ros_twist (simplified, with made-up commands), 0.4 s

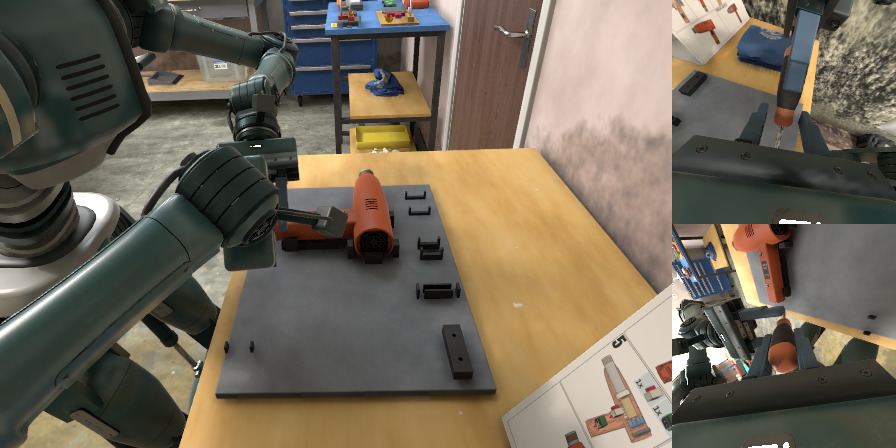R 314 -129 188, -8 76 -65, 7 -64 -76, 28. L 311 -91 163, 9 -86 -50, -99 -10 0, 44. Base. Camera 419 -579 497, -2 82 -57, 100 -1 -4

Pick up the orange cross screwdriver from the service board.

right_twist: {linear: {x: 0.000, y: 0.000, z: 0.000}, angular: {x: 0.00, y: 0.00, z: 0.00}}
right_gripper: {position: 0.018}
left_twist: {linear: {x: 0.002, y: -0.003, z: 0.004}, angular: {x: -0.02, y: 0.00, z: 0.00}}
left_gripper: {position: 0.044}
cmd_vel: {linear: {x: 0.000, y: 0.000}, angular: {z: 0.000}}
